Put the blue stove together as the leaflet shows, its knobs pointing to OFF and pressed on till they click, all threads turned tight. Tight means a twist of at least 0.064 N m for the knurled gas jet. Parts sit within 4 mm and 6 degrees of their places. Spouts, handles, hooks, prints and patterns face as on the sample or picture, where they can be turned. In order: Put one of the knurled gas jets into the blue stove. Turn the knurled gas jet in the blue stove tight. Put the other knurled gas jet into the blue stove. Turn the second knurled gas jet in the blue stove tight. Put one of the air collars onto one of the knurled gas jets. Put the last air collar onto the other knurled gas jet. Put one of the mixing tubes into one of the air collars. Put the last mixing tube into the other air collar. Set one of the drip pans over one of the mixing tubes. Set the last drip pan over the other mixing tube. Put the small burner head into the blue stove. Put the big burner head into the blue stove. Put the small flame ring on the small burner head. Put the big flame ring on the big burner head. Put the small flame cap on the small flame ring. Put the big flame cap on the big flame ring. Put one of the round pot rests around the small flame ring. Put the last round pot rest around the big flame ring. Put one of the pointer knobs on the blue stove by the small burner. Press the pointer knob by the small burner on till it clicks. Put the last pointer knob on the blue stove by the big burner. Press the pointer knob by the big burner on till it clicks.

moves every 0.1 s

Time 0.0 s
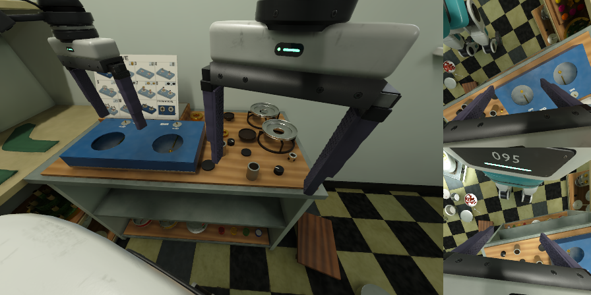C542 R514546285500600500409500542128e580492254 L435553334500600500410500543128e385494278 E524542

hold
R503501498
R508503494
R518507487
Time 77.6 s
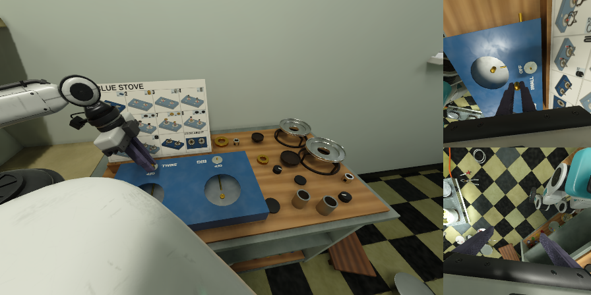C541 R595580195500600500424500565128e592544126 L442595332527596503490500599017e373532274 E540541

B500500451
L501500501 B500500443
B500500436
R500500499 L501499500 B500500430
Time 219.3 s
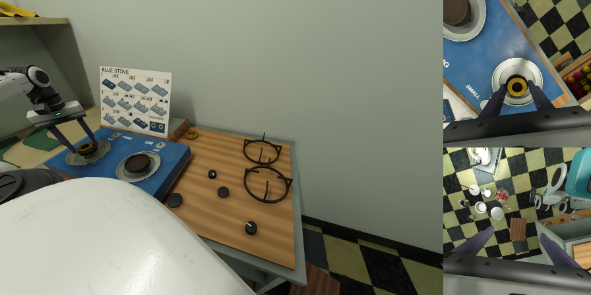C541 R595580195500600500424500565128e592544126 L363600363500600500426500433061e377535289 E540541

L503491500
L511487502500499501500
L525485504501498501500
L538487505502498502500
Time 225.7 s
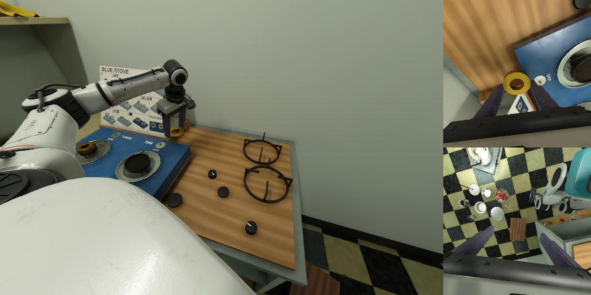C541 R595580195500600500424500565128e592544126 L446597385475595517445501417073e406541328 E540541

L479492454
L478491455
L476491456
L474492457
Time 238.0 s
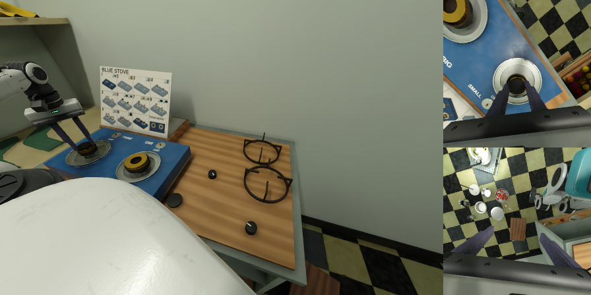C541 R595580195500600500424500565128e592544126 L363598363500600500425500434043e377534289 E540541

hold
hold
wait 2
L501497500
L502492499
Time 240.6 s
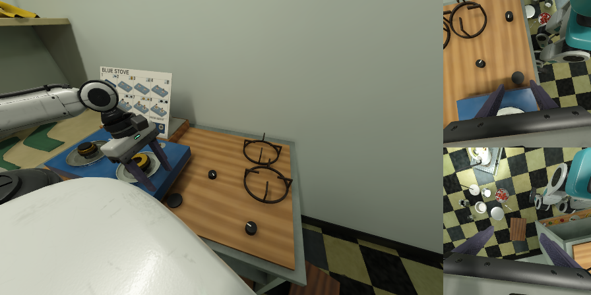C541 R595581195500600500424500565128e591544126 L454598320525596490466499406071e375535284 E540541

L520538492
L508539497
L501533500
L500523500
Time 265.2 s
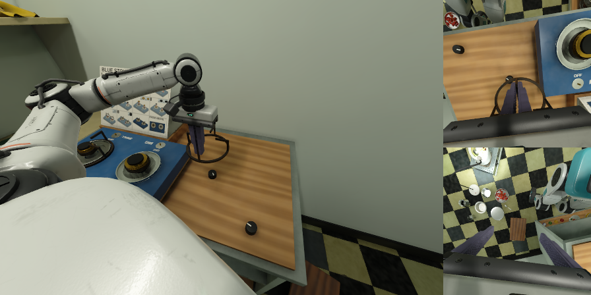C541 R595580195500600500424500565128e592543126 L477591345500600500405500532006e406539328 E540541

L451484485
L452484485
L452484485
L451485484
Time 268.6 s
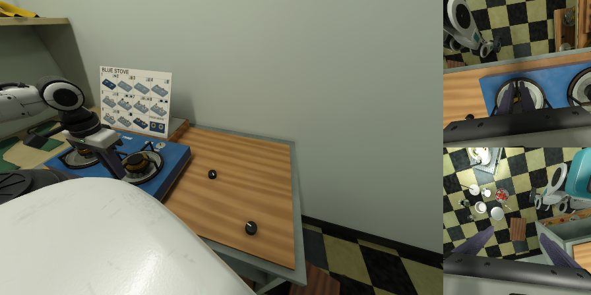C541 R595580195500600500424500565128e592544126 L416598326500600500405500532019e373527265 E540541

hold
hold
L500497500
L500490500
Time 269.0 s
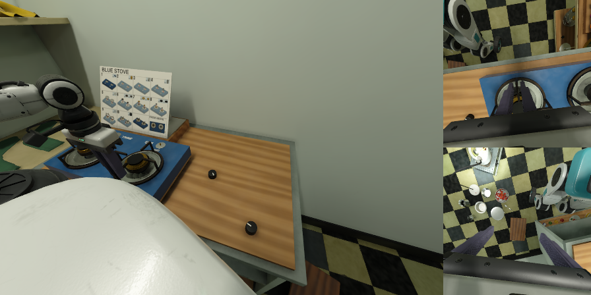C541 R595580195500600500424500565128e592544126 L416597326500600499405500532019e373527265 E540541

L506482501500501500500
L516475504501504500500e500502514
L530476507501509500500e501504529
L543485510501513500500
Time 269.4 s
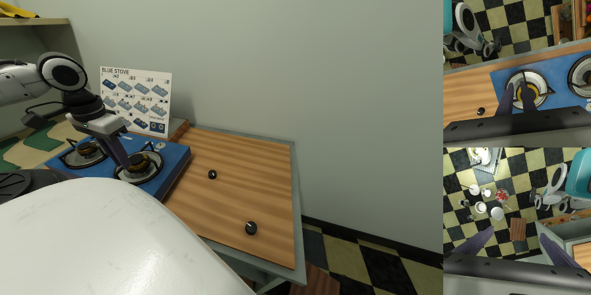C541 R595581195500600500424500565128e592544126 L426587329500600501409500541019e373528272 E540541

L551494511501515499533
L553499511501516499500
L553502510502516498500
L554503509502516498500
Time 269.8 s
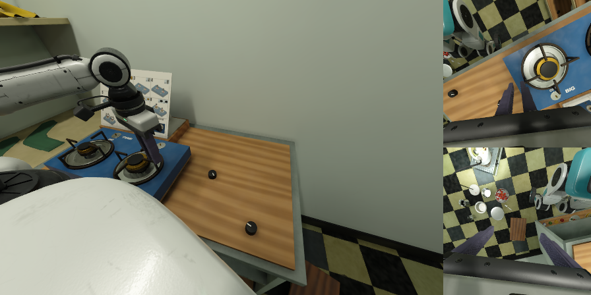C541 R595581195500600500424500565128e592544126 L450587333502600503422500562029e380530296 E540541

L554503505502517498500
L554503500501517498500
L554503495501518498500
L553504489502518498500
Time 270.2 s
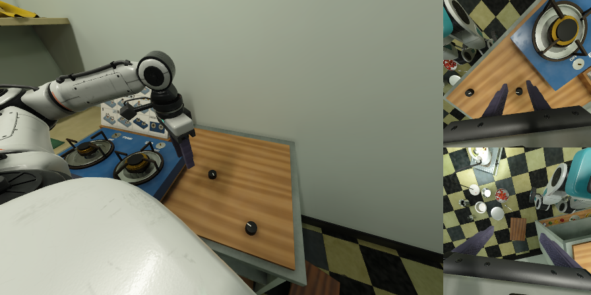C541 R595581195500600500424500565128e592544126 L474588332505600504441500581052e396538319 E540541

L551504483502518497500
L549503478501518497500e544512530
L547503473501518498500
L545503469501518498500
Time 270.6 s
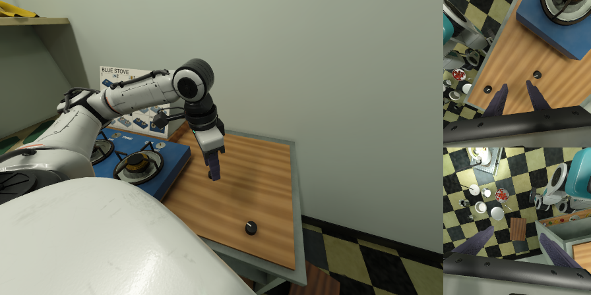C541 R595581195500600500424500565128e592543126 L495590321509600504466499594052e417545334 E540541

L542504465500517497500
L539504463500516497500
L537506462500516498500e551506510
L537509461500516498500e549498507
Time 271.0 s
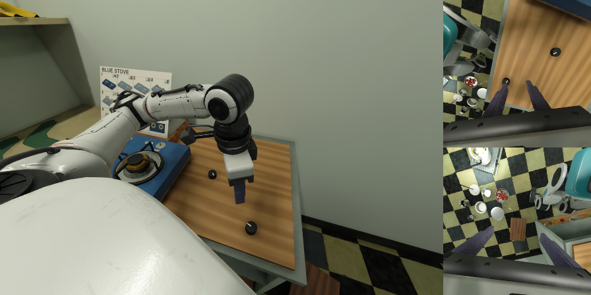C541 R595581195500600500424500565128e592543126 L513592304512599502491499600052e441549340 E540541

L533517465500514497500e541501502
L526529473499511498500
L516538482499508499500
L507543493
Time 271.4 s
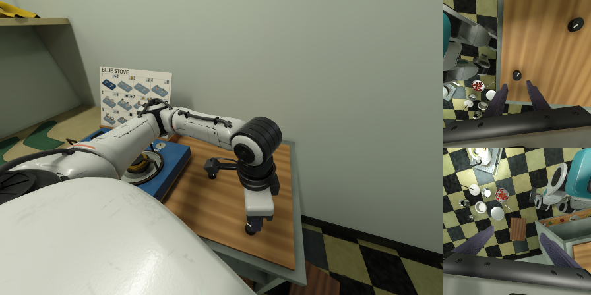C541 R595581195500600500424500565128e591544126 L522606293514599499506500600052e455553340 E540541

L501537499
L499525501
L500515500
L500508500
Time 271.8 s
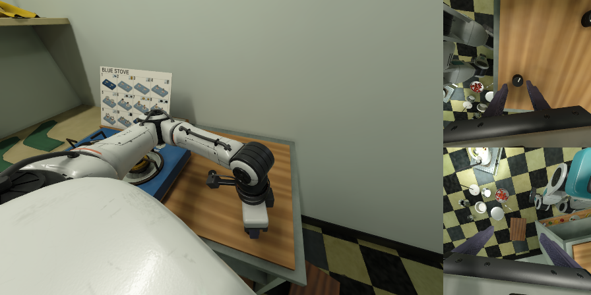C541 R595581195500600500424500565128e592544126 L522616293514599499506500600052e453560338 E540541

L500503500
hold
L500501500
hold
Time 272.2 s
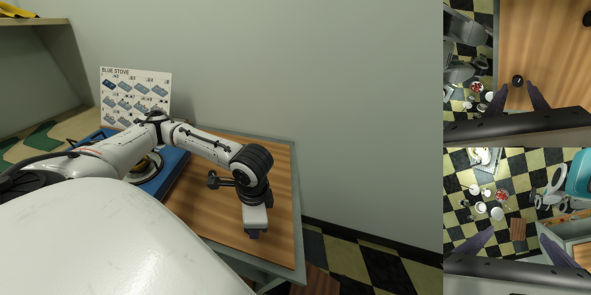C541 R595581195500600500424500565128e592544126 L522617293515599499506500600052e453560338 E540541

hold
L500503501
L500508502
L500515502
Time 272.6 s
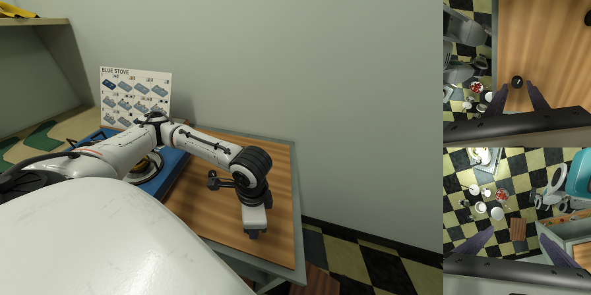C541 R595581195500600500424500565128e592544126 L522619294515599499506500600052e452561338 E540541

L500518501
L500515501
L500510500
L500505500
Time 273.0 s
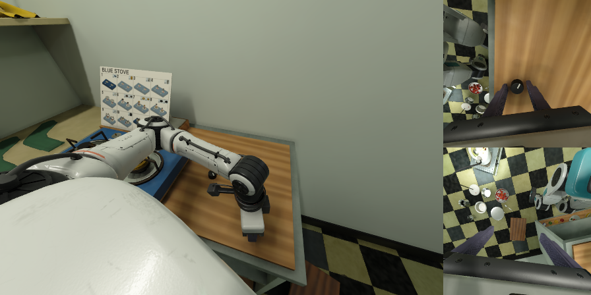C541 R595581195500600500424500565128e592544126 L522626294514599499506500600052e451564337 E540541

hold
L500500500
L500500500500500500460
L500500500500500500460
L500500500500500500460
L500500500500500500460
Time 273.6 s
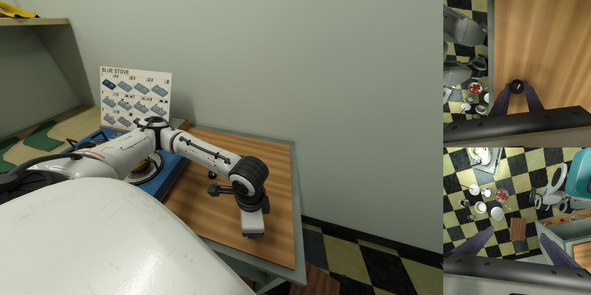C541 R595581195500600500424500565128e592544126 L523626294515599499506500600035e451564337 E540541

L500500500500500500490
L500500500500500500490
L500500500500500500490
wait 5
L500493500
L500485500
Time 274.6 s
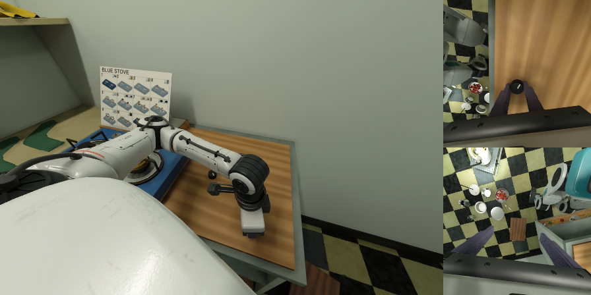C541 R595581195500600500424500565128e592544126 L523623294515599499506500600035e451564337 E540541

L500472500
L500460500e508479506
L500451500500500500500e509473507
L499448501
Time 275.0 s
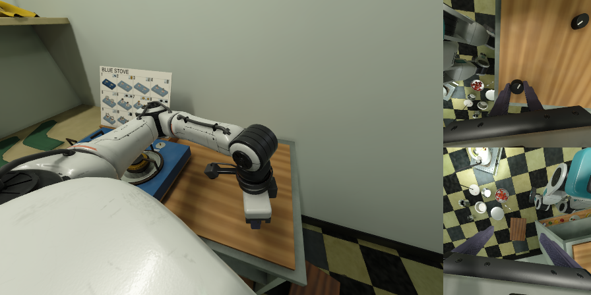C541 R595580195500600500424500565128e592543126 L523607294515599499506500600035e454555340 E540541

L493451508500497500500
L486458517500493500500
L476472528499489501500
L469486537499486501500
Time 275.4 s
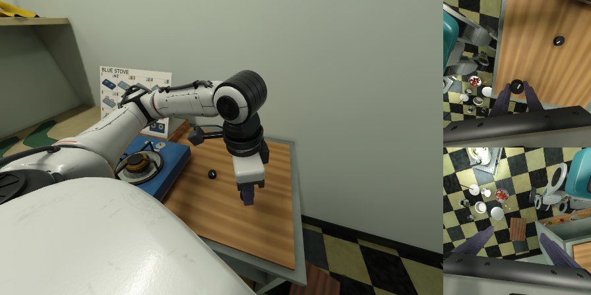C541 R595580195500600500424500565128e592544126 L514589304515599501493500600035e447546341 E540541

L465495541500485500500
L464498541501485500500
L463499539501484501500
L461500538500483501500
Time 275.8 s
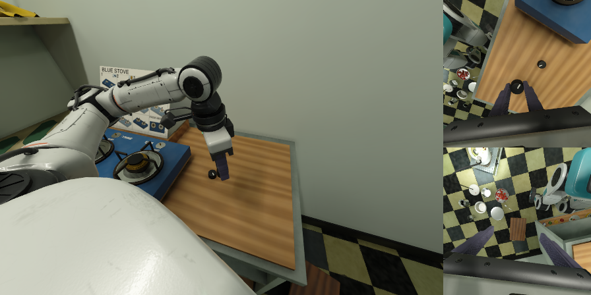C541 R595580195500600500424500565128e592544126 L501588320515599504472500596035e422544336 E540541

L459500537500483500500
L457500534501484500500
L456499532501484501500
L456499531500483501500
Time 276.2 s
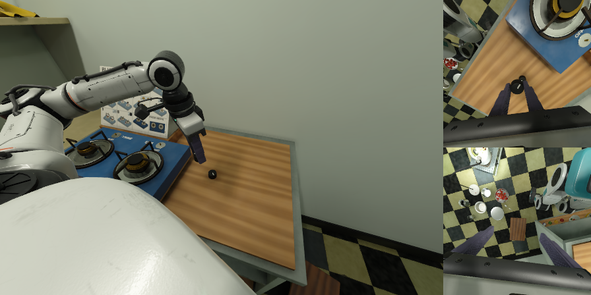C541 R595580195500600500424500565128e592544126 L479587337513599508446500584035e400540324 E540541

L454500530500483501500
L453500528501483500500
L452499526501483500500
L452499526500483501500e480494473
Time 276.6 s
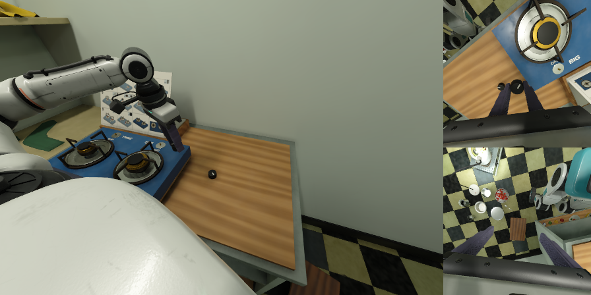C541 R595580195500600500424500565128e592544126 L458587350510599511426500567035e387534309 E540541

L452499526500483501500
L452500525500483501500
L452500525500483501500
L452499525501483500500
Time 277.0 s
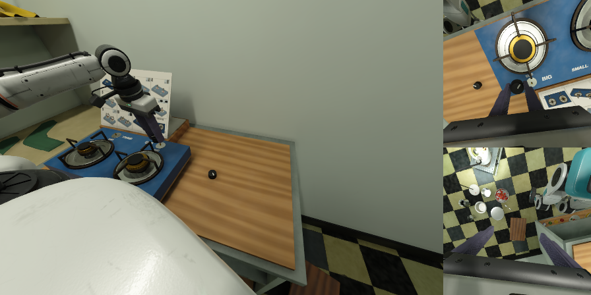C541 R595581195500600500424500565128e592544126 L439587360507599512412501548035e381532300 E540541

L451499525501483500500
L451499525501483501500
L452500525500483501500e499501498
L453500525500483501500e501503503
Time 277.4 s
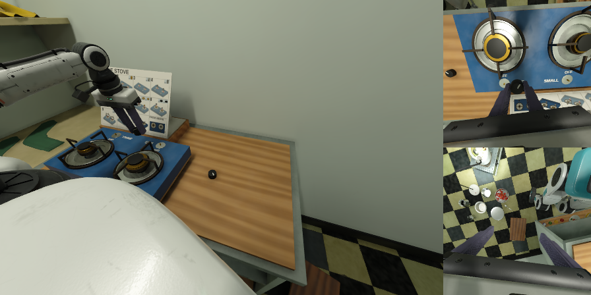C541 R595580195500600500424500565128e592544126 L415587373504599514402501520035e380530296 E540541

L452499525500483501500
L452499525501483501500
L452500526501483501500
L452501526501483501500
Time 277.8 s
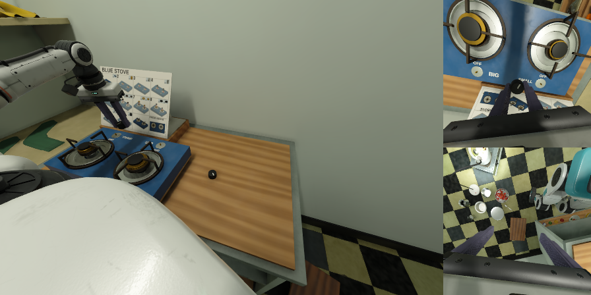C541 R595581195500600500424500565128e592544126 L393587384500599514400501494035e382531300 E540541

L453505526501483501500
L455509524501484501500
L464519519500487501500
L475528514501491501500
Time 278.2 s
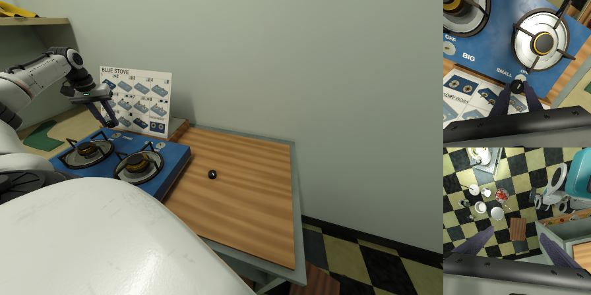C541 R595581195500600500424500565128e592544126 L375593393497599514404501472035e387534310 E540541

L488525508501496501500
L497517503
L501510501
L501506500
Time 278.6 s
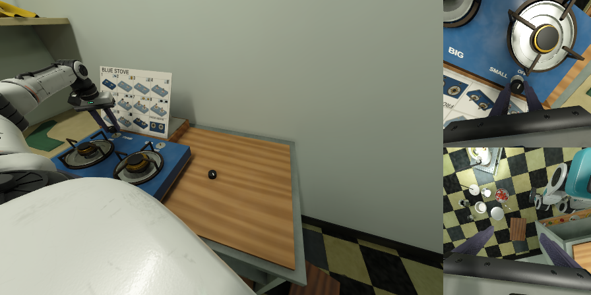C541 R595581195500600500424500565128e592544126 L373600395496599514405500470035e388535311 E540541

L501503500
hold
hold
hold
L499503500
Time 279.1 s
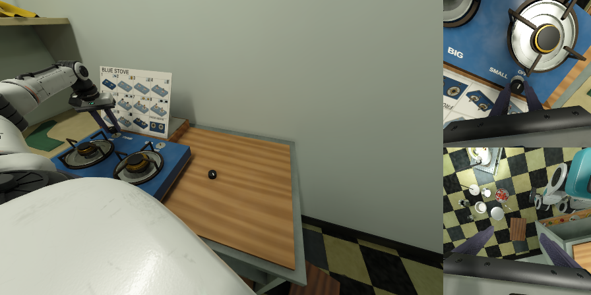C541 R595581195500600500424500565128e592544126 L373601395496599514405500470035e388535311 E540541

L499506500
L500507500
L500507500
L500509500
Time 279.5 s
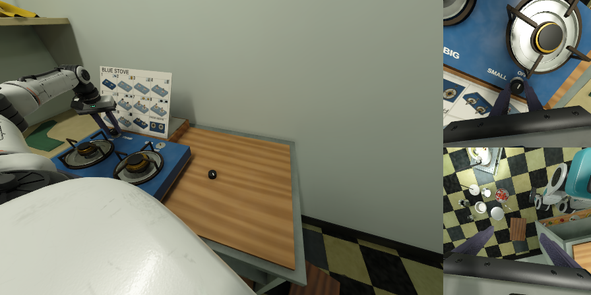C541 R595581195500600500424500565128e592544126 L373604395495599514405500470035e388535311 E540541

L500509499
L500506500
hold
hold
hold
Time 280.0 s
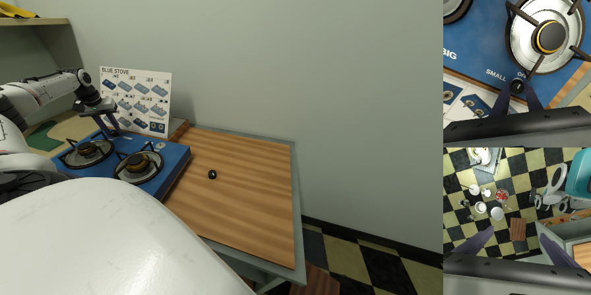C541 R595581195500600500424500565128e592544126 L373606395496599515405500470035e388535311 E540541

L501502499500500500510
hold
hold
hold
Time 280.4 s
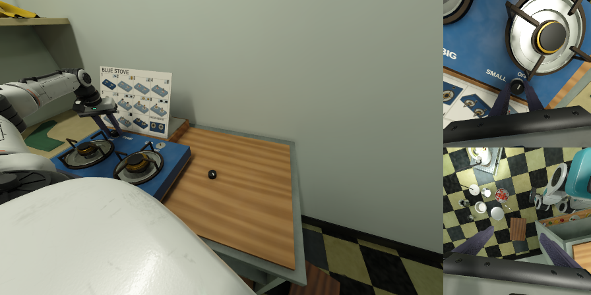C541 R595581195500600500424500565128e592544126 L373606395495599515405500470044e388535311 E540541

hold
hold
L500497501
L500495501
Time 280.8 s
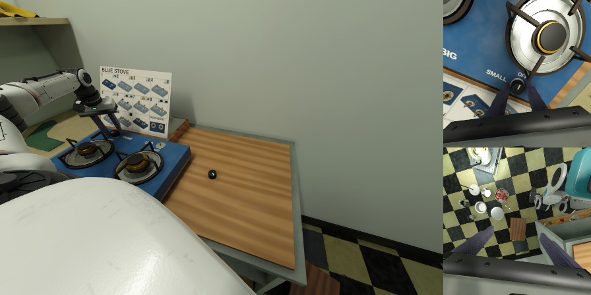C541 R595581195500600500424500565128e592544126 L373606395496599515405500470045e388535311 E540541

L500491500
L500484499
L500484500498500499500
L499492501494500498500
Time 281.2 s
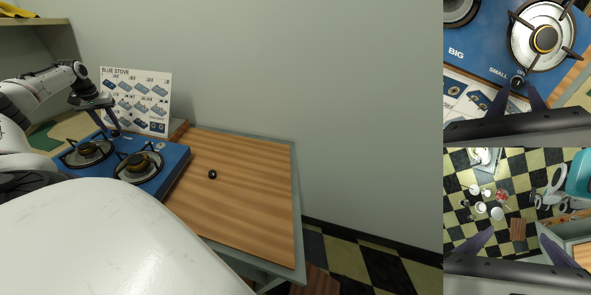C541 R595581195500600500424500565128e592544126 L373600395497599512405500470045e389535312 E540541

L499499502492500498500
L500502501492500498500
L501502499494500499500
L501501499496500499500
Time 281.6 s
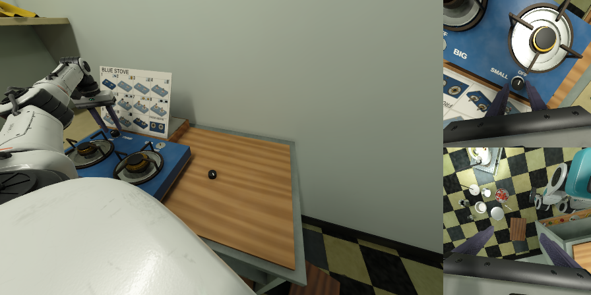C541 R595581195500600500424500565128e592544126 L373600395500600502405500470045e400540323 E540541

L499500499497500500500
hold
hold
hold
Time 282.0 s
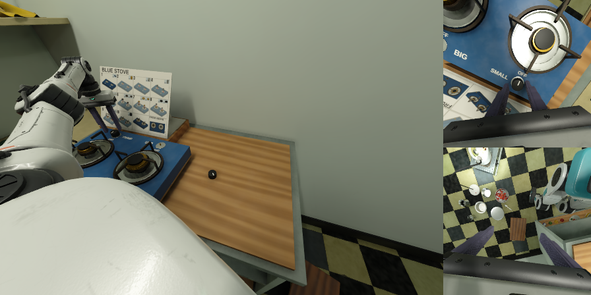C541 R595581195500600500424500565128e592544126 L373600395500600500405500470045e405539327 E540541

L500500500500500500460
L500500500500500500460
L500500500500500500460
hold
L500500500500500500468
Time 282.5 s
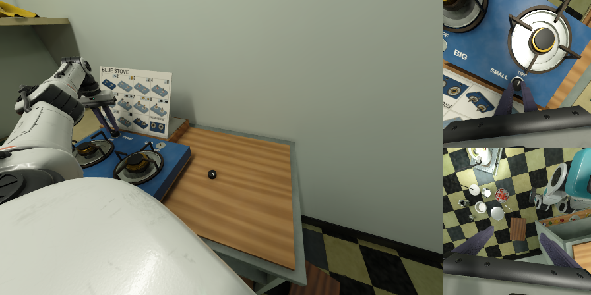C541 R595581195500600500424500565128e592544126 L373600395500600500405500470011e405539327 E540541

hold
hold
hold
L500502500
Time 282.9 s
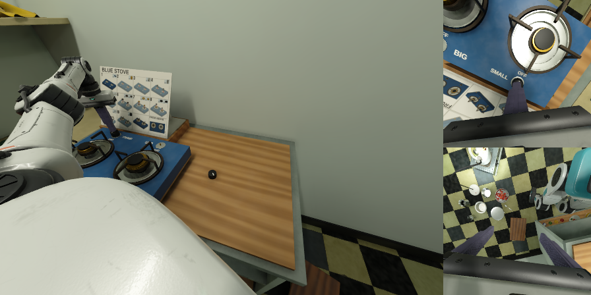C541 R595581195500600500424500565128e592544126 L373600395500600500405500470000e405539327 E540541

L500505500
L500508500
L500510501
L500514501
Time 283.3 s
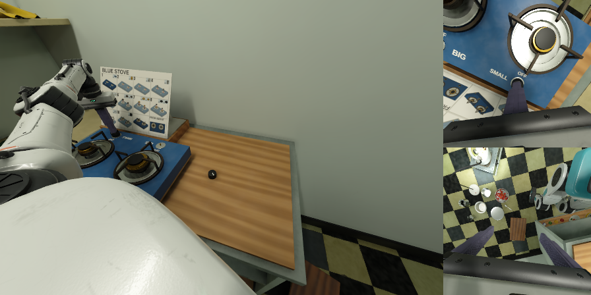C541 R595581195500600500424500565128e591544127 L373602395500600500405500470000e404540328 E540541

L500517501
L500518501
hold
hold
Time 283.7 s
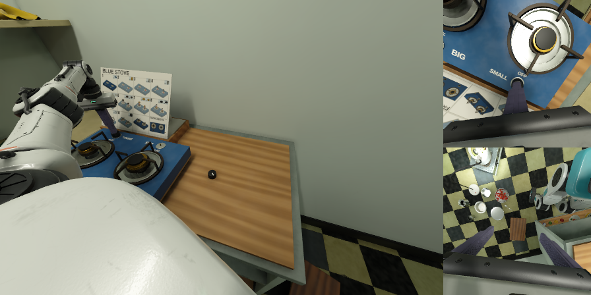C541 R595581195500600500424499565128e591544127 L372602396499600501405500470000e403540328 E540541

L500511501499500499540
L500503501499500499540
L502485500499500500540
L504468498500500501540
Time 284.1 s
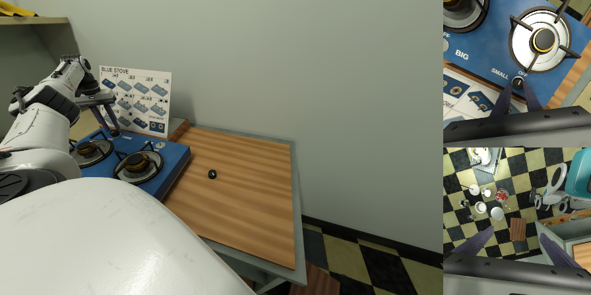C541 R595580195500600500424500565128e592543126 L374599394500600500405500470032e403539326 E540541

L514470495500500500520
L522483492
L525490490
L531491487
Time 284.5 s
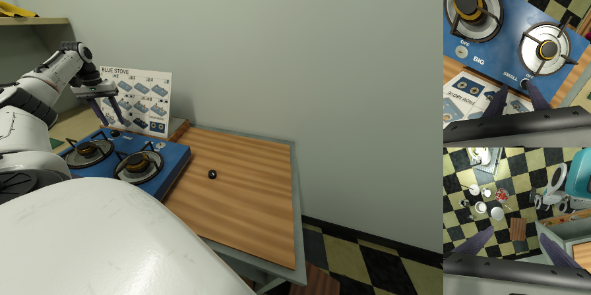C541 R595580195500600500424500565128e592543126 L382590391499600500405499470052e395538319 E540541

L542493483
L550497480500500499500
L552500479e487498485
L552501479
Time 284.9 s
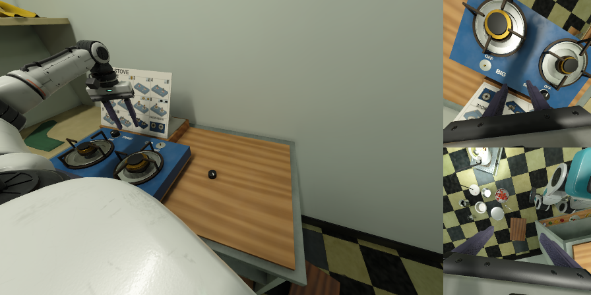C541 R595580195500600500424500565128e592543126 L405588382499600501405499470052e388535310 E540541

L552501480
L552501480
L552501480
L552501481
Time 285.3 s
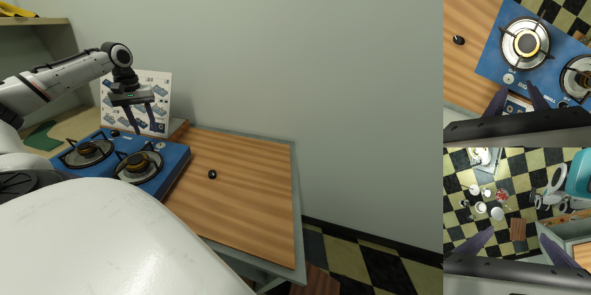C541 R595580195500600500424500565128e592543126 L427588372499600500405499470052e387535310 E540541

L553501481
L553501480
L551500480
L550500480
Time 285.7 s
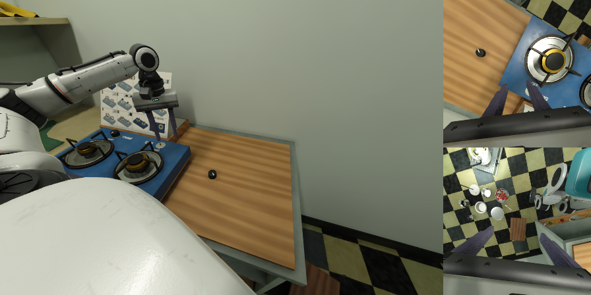C541 R595580195500600500424500565128e592543126 L450589363499600500405499470052e393537316 E540541

L551501480
L551501480
L551502480
L551504481e530506523
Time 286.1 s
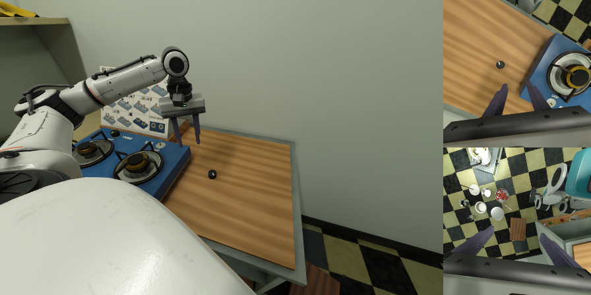C541 R595580195500600500424500565128e592543126 L470589355499600500405500470052e404541326 E540541

L550508481
L543518483
L530533487
L518543493
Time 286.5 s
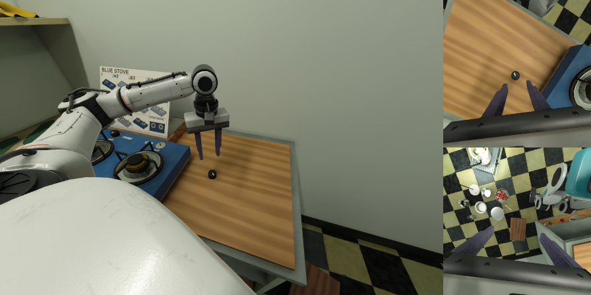C541 R595580195500600500424500565128e592543126 L489600347499600500405499470052e417545334 E540541

L507546498
L501540500
L499527500
L500516500
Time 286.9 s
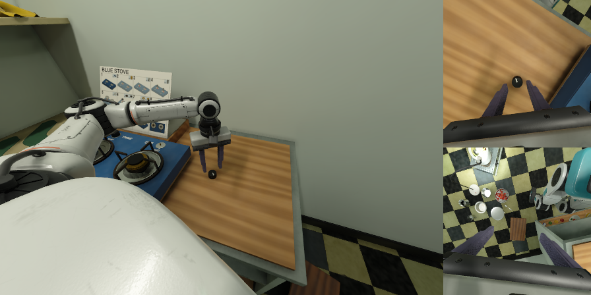C541 R595580195500600500424500565128e592544126 L491615347500600500405500470052e417550333 E540541

L500509500
L500504500
hold
hold
